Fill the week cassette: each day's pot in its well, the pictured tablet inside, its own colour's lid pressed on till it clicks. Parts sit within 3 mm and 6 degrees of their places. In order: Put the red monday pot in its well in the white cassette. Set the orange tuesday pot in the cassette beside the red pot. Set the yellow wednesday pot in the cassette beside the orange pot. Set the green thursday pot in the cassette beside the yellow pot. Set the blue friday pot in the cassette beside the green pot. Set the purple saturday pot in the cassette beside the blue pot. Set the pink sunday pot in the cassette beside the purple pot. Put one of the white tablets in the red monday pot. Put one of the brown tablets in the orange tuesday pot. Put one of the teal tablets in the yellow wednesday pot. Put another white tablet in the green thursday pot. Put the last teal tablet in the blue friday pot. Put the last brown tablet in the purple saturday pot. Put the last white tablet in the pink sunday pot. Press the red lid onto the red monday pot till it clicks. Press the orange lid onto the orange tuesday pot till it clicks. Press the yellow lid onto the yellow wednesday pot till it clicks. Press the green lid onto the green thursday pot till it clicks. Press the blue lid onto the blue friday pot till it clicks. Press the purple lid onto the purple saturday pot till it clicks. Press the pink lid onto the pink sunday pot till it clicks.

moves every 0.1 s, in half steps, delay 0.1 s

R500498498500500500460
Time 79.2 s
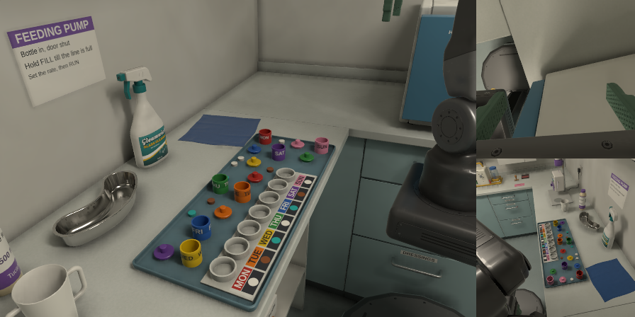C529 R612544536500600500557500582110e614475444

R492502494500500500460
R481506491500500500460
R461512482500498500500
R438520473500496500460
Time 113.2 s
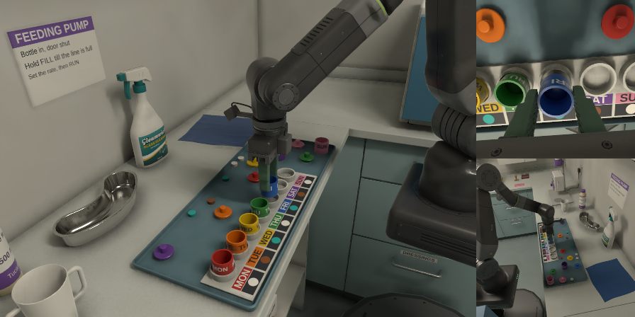C529 R510610418500600500544500590037e573483415

hold
hold
R502512500
R502524500
R502526500
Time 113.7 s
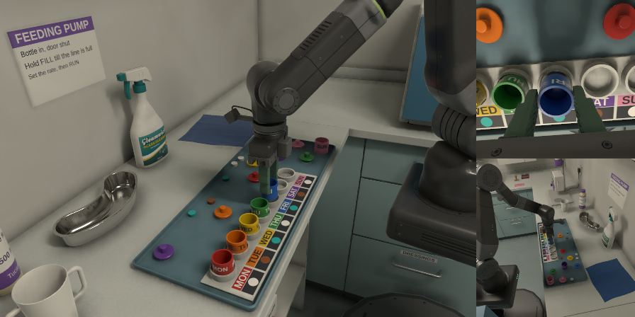C529 R510612418500600500544500590037e572483414

R502518500498500500509
R502510502
R502502502
hold
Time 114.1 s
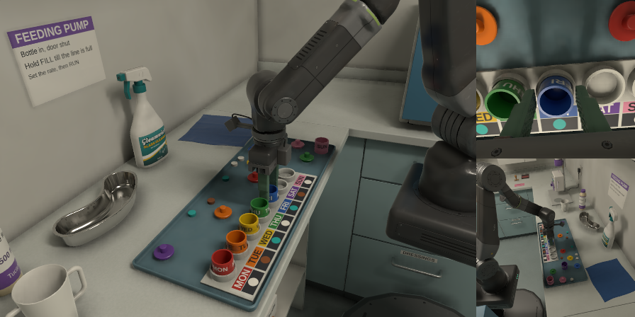C529 R510616418500600500544501590046e569485414

hold
hold
R502486500
R502472502
R505452510
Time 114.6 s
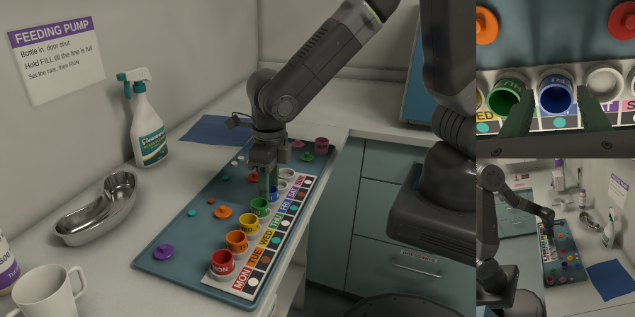C529 R510614418500600500544501590046e570485414

R505440520500500500503
R510454536
R513480551
R516498573
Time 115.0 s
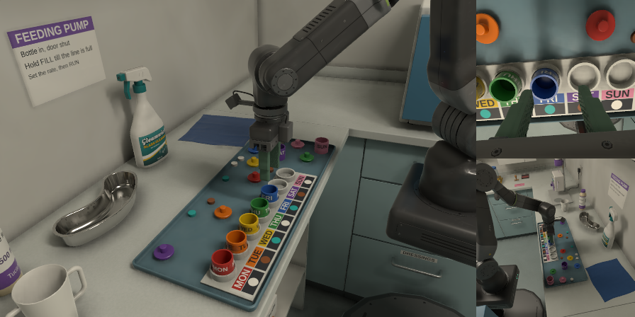C529 R512604424500600499544501590049e577481417

R519506593
R524510603
R526510605
R524510605
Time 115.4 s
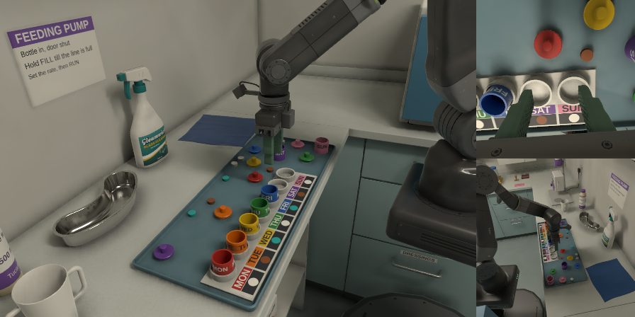C529 R516605443500600499544501590049e578480424

R522510605
R521510597
R519512585
R513514557
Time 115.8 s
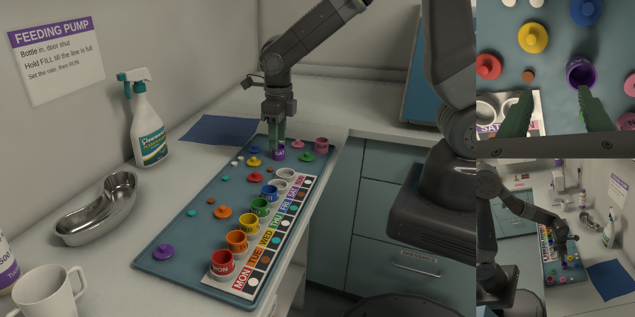C529 R520608464500600499544501590049e576481433

R508514532
R505510512
hold
hold
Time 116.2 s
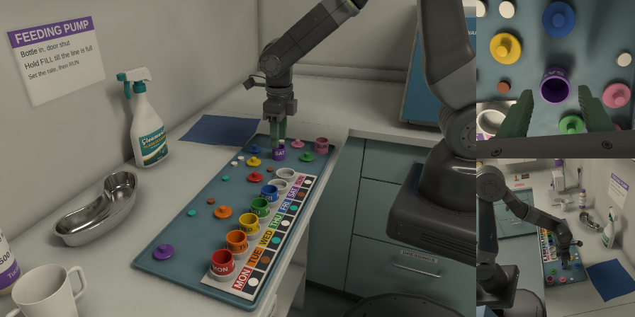C529 R521611471500600499544501590049e574483438

R502498498
hold
hold
R502498498
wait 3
R502508498
R502518498
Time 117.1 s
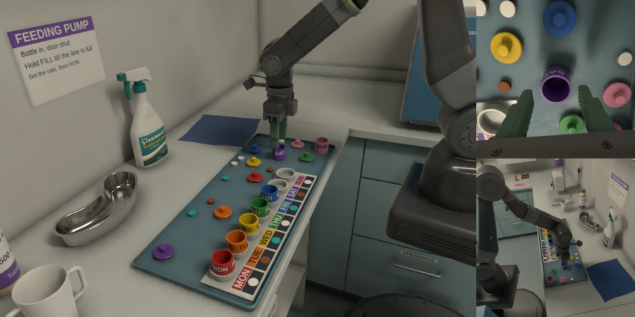C529 R521610471500600499544501590049e574483438

R502524500
R500524500
R502518500
R502510500
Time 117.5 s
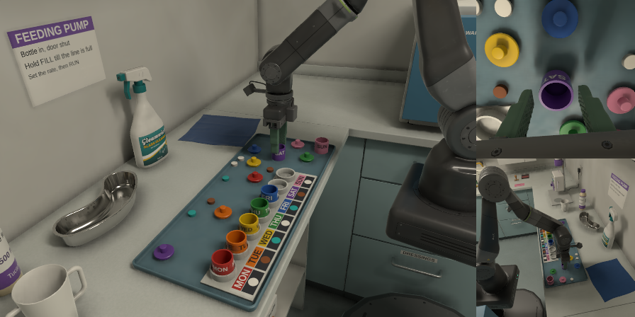C529 R521615470500600499544501590049e570485439

R502504500
hold
hold
R502498500502500500486
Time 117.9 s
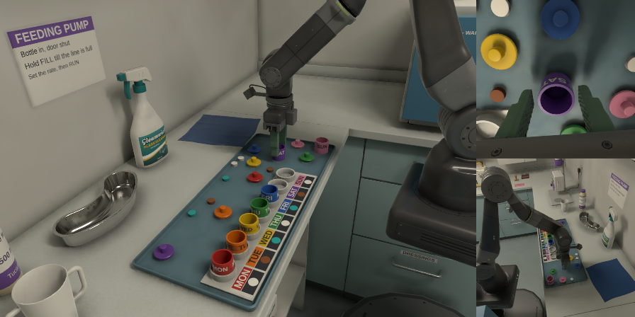C529 R521617470500600499544501590049e569485439

hold
R502498500500500500500
hold
hold
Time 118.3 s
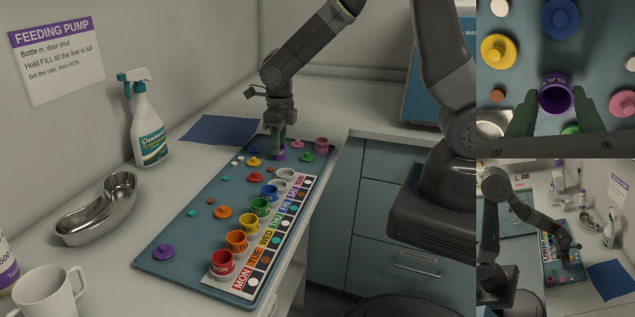C529 R521617471500600500544500590037e569485439

hold
R502486498
R500470494
R499450480
R498438460
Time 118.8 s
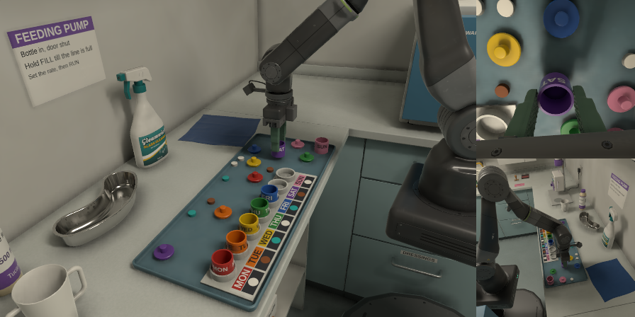C529 R521613470500600500544500590037e571484438

R494448430
R491470404
R490492392
R490506390
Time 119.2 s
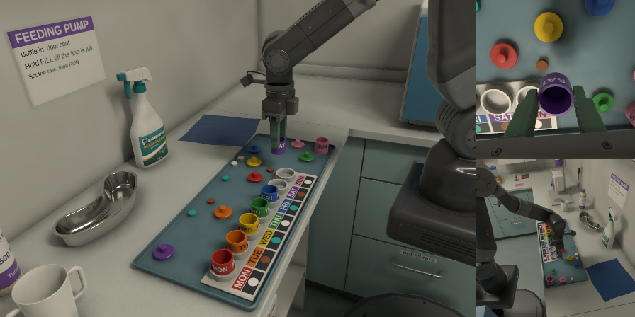C529 R519604453500600500544500590037e580480430

R491518398
R491522410
R495524440
R498522468
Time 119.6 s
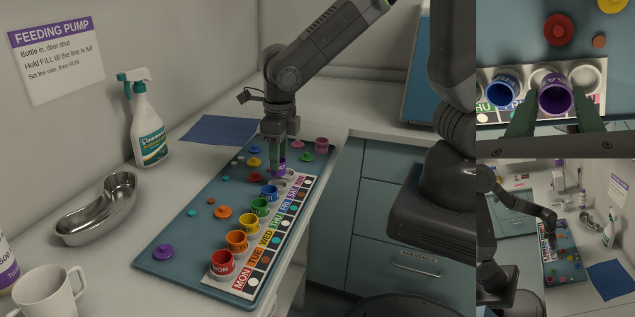C529 R517607433500600501544499590037e579480422

R501514488
hold
hold
hold
hold
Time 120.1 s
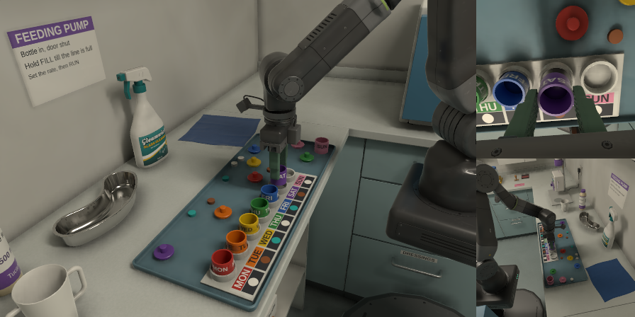C529 R517610430500600500544500590037e576481420

hold
R502500504
hold
hold
hold
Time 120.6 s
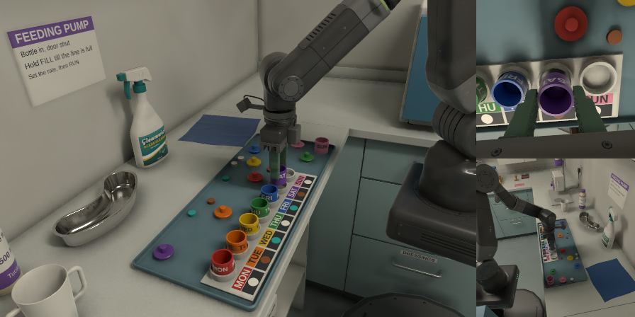C529 R517610431500600500544500590037e576481420

R500512502
R500524502
R502526502
R502518502500500500509
R502510502
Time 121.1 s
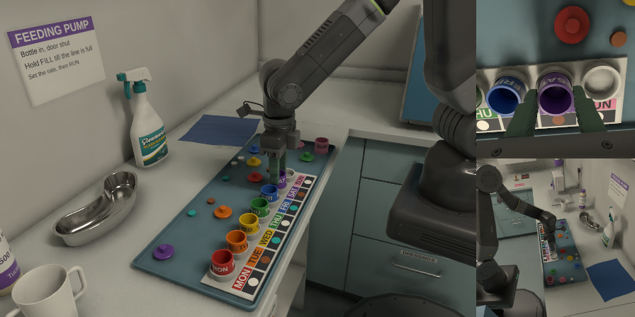C529 R517614431500600500544500590037e573482420

hold
hold
R502498500
hold
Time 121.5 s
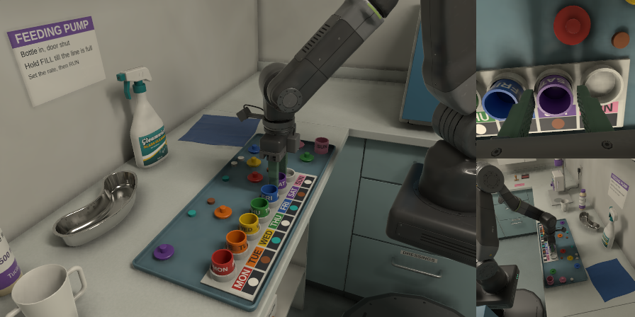C529 R517615431500600500544500590046e572483420

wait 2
R502488500
R502474502
R504458504
R508450508500500500503
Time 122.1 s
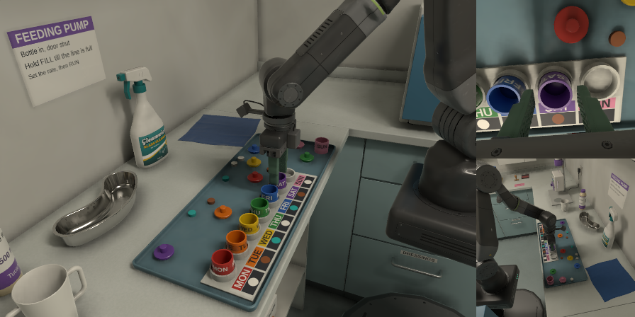C529 R517612431500600500544500590046e574482420

R519464523
R532484542
R547498564
R558504577
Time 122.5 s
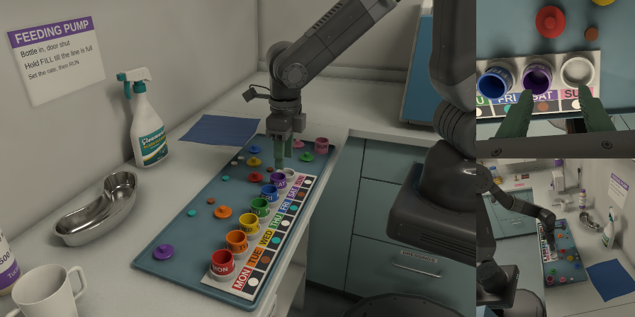C529 R522606437500600500544500590049e582479422

R564506583
R564504583
R564504583
R565506585
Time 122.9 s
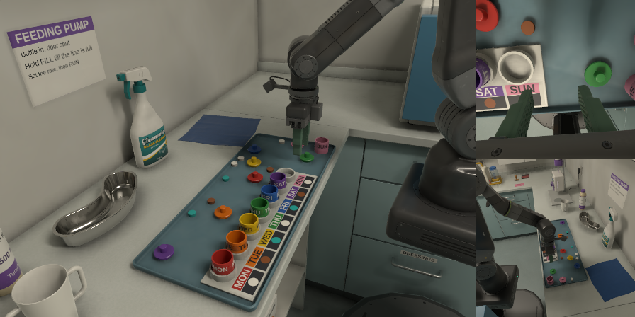C529 R535607455500600500544500590049e588477429

R565506585
R562506581
R552504567
R539504552
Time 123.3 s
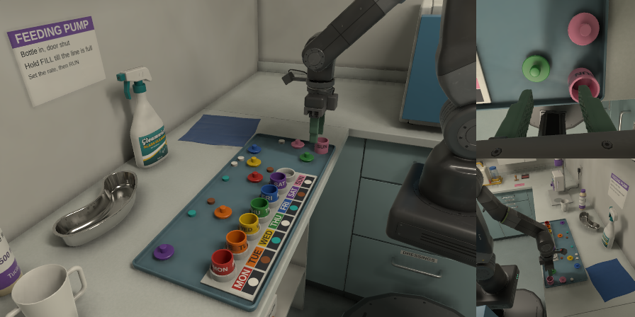C529 R548608472500600499544501590049e591476435

R524510531
R511514511
R502510502
hold
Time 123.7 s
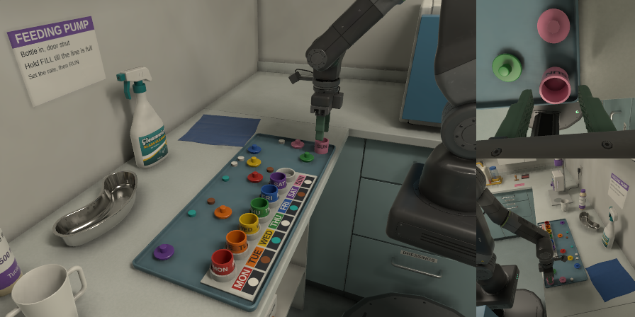C529 R553610478500600500544500590049e591477439

hold
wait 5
R502508498
R502518496
R502524498
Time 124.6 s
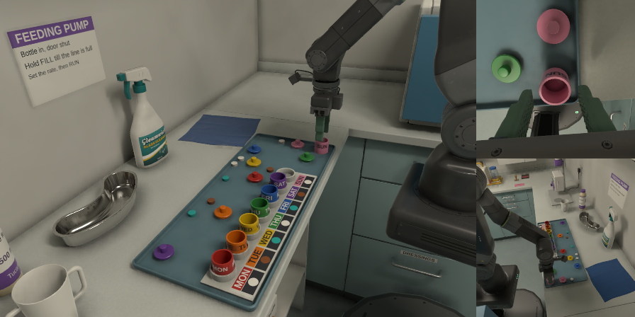C529 R553611478500600500544500590049e590477439

R500524498
R500518500
R502512500
R502506500
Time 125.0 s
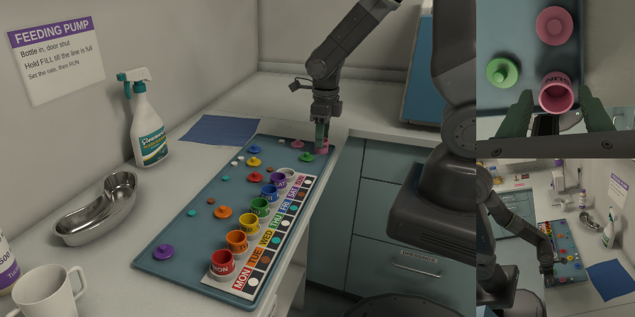C529 R552616477500600500544500590049e586479441

hold
hold
R500498498500500500486
hold
hold
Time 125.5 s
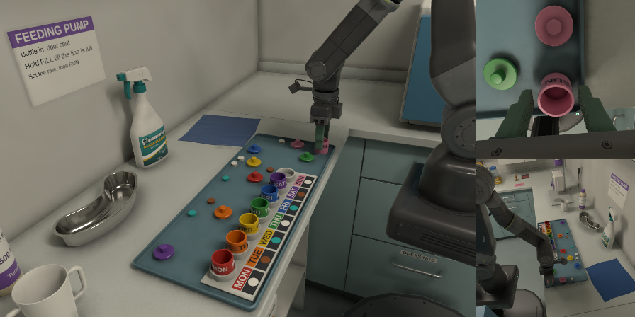C529 R553617477500600500544500590049e585479442

R502500500
hold
hold
R500486498
R496472494
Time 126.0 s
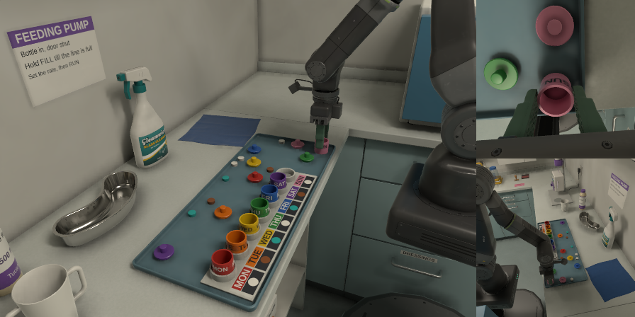C529 R553617477500600500544500590037e585479442

R479460475
R461456454
R444468433
R434484419
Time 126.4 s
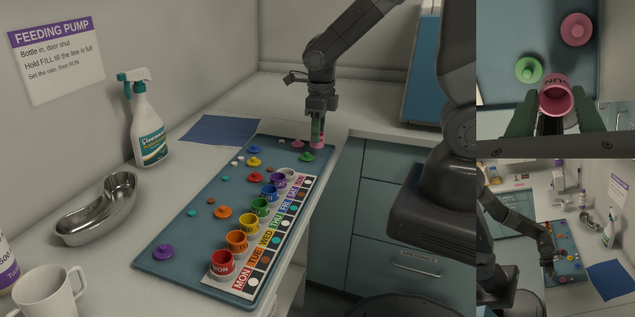C529 R547608470500600500544500590037e590477436

R427496416
R427502416
R432506422
R440508431
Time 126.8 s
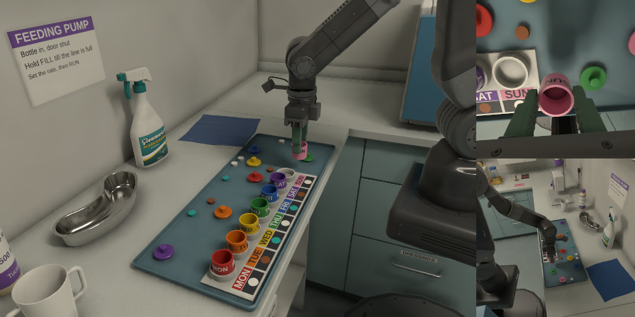C529 R531608453501600501544499590037e586478429

R457512450
R474512471
R491508488
hold
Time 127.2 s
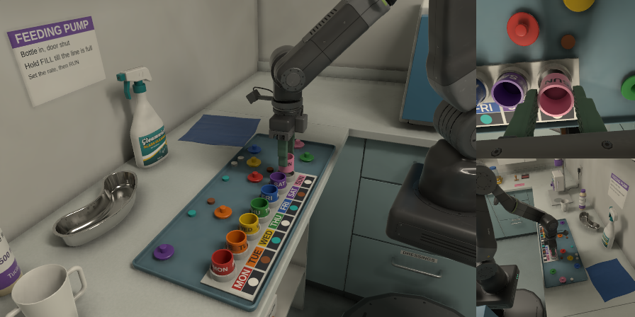C529 R523610443501600500544499590037e579480425

hold
hold
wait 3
R502498502
hold
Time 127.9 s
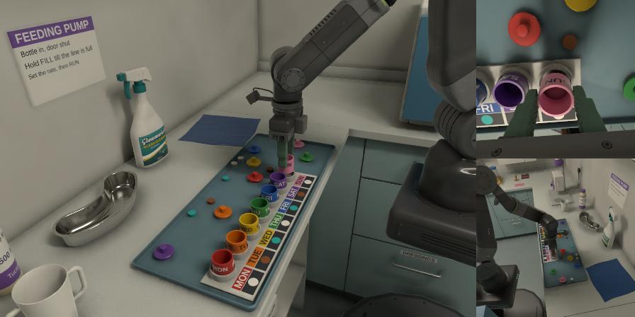C529 R523610443500600500544500590037e579480425

hold
hold
R502514500
R500526498
R500526498
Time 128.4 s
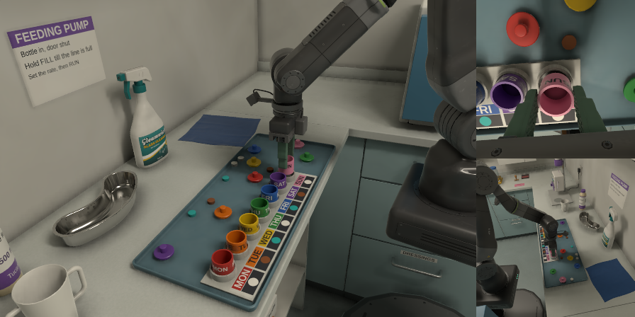C529 R523612443500600500544500590037e578480425

R502518500500500502509
hold
R502502502
hold
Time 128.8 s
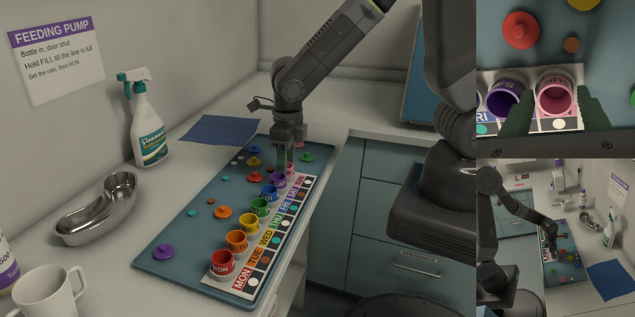C529 R523615443500600500544500590046e574482425

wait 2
R496490506500498500500
R487482517500494500476
R466486538500486500500
R443494557500478500500
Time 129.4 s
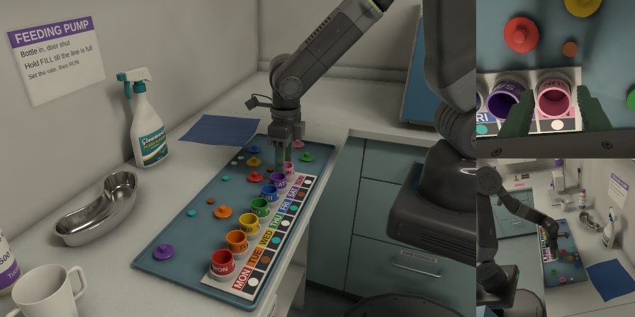C529 R521614445500600500542500591046e575482426

R428500572500474500500
R424502578500472500500
R428502576500472500500
R437502567500474500500
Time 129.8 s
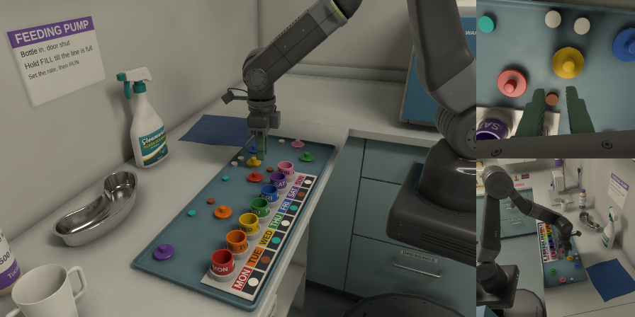C529 R507613459500600499525501597022e565487433

R456506546502482500500
R475510527502490502500
R493508510
hold
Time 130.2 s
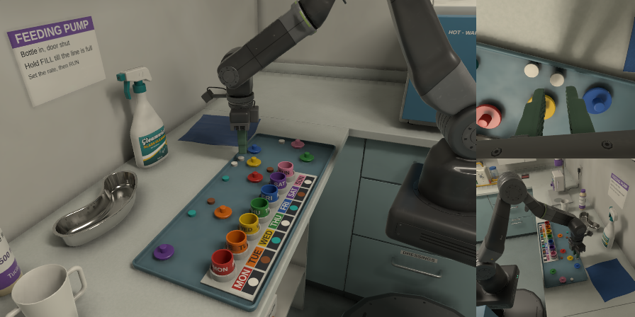C529 R497615470500600500511500599022e557493439

hold
hold
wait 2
R502498498
hold
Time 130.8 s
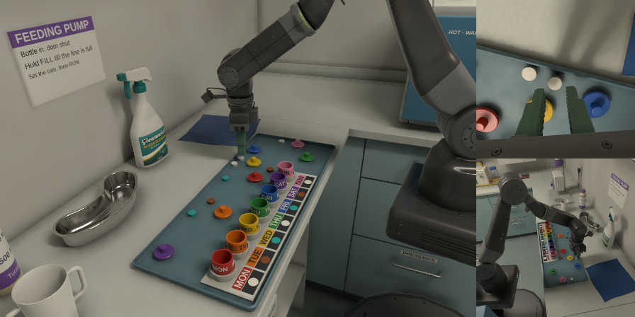C529 R496615470500600500511500599022e556493439

hold
hold
R502514500
R502528500
R500528500
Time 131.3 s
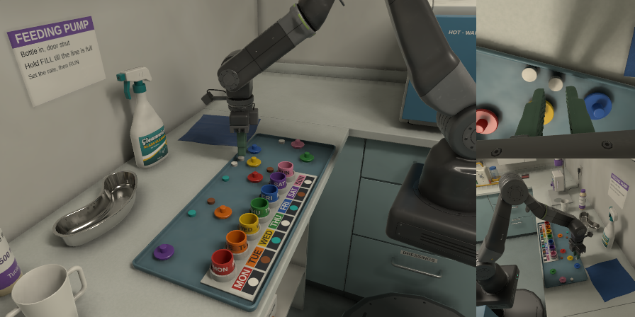C529 R497618470500600500511500599022e556494439

R502518498
R504510498
R502502500
hold
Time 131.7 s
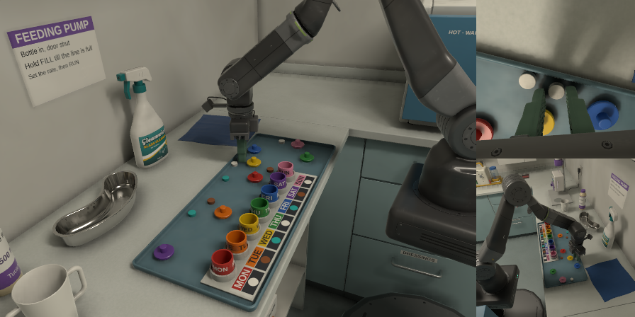C529 R496621470500600500511500599022e553496440

R502498500500500500497
R502498500500500500496
hold
hold
R502498500500500500497
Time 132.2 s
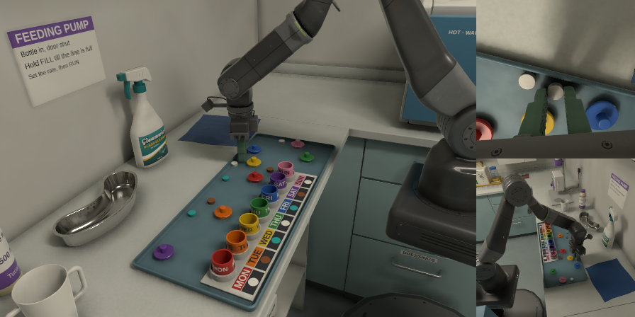C529 R496621470500600500511500599018e553496440

hold
hold
hold
R502486498
R502472492
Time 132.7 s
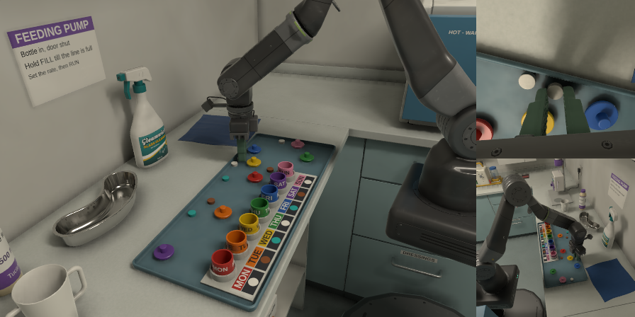C529 R496621470500600500511500599016e553496440

R500458470500504500500
R497450444500506500500
R494458416500508500500
R495474398500510500500
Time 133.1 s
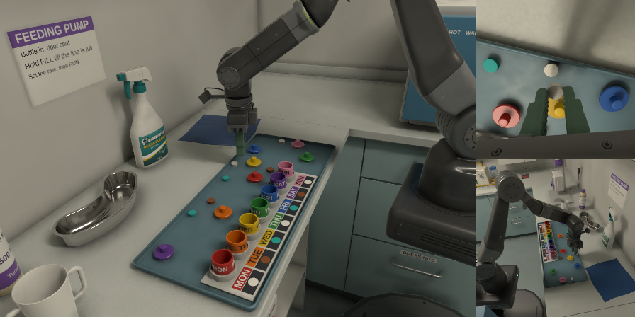C529 R495612461500600500514500599016e558492435

R492488392500512500500
R492492392498512500500
R492494392498512500500
R492492390498510500500
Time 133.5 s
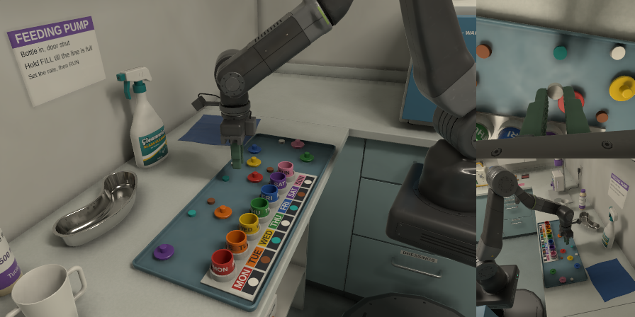C529 R493610438500600500523500597016e560489424

R492492390500510500500
R492492390500512500500
R492492392498512500500
R494492392498510500500
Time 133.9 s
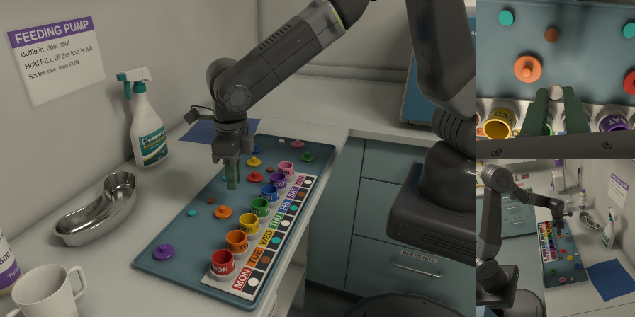C529 R491608414500600501531499595016e561489414

R494492392498510500500
R492494392498510502500
R490494392498510502500
R492494394500512500500
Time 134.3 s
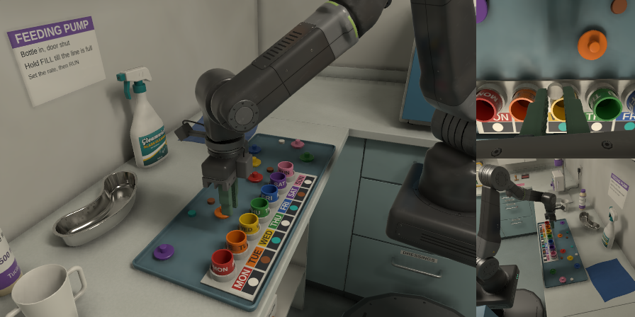C529 R489607391500600500538500593016e562491403

R495496400500510500500
R495498412498508500500
R497502438
R498506464
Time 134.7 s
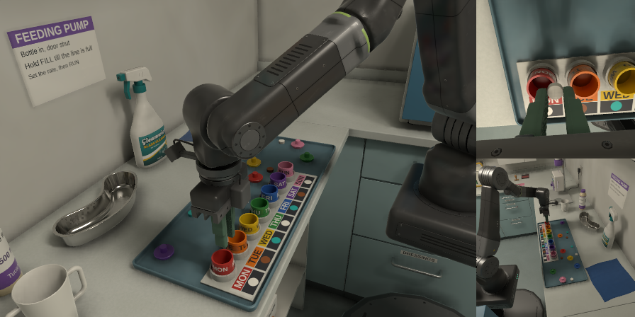C529 R487606370500600500544500590016e560495393

R499506486
hold
hold
hold
hold
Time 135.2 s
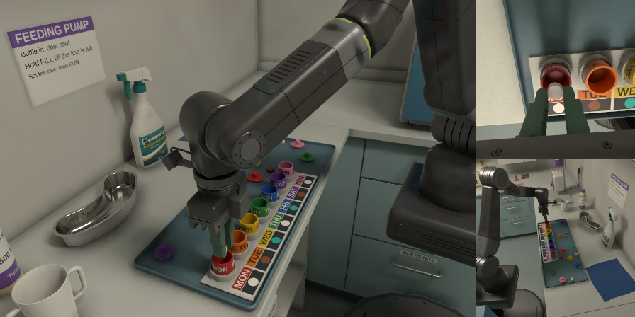C529 R487608367500600500544500590016e560496391

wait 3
R502510502
R502520502
R500520502
R500514502500500500505
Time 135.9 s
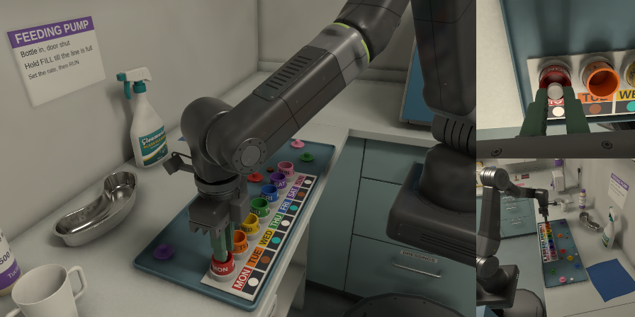C529 R487610368500600500544500590016e559497390

R502506502
hold
hold
hold
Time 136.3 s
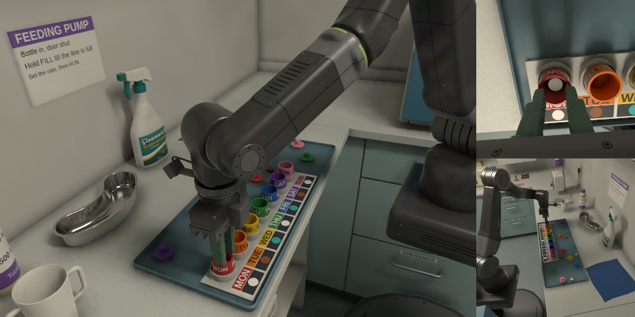C529 R487612368500600500544500590021e558498390

hold
hold
hold
R500490506
R499482518500500500505
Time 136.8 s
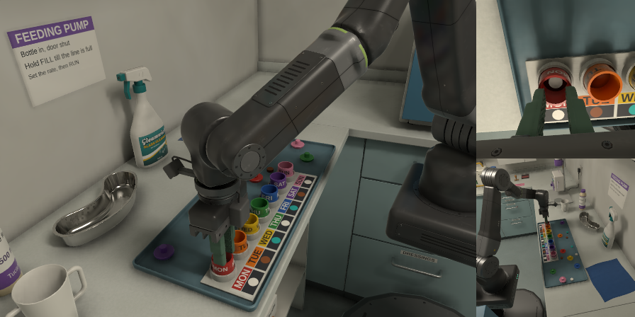C529 R487612368500600500544500590021e558498390

R494480544
R490486571
R485496589
R483504599
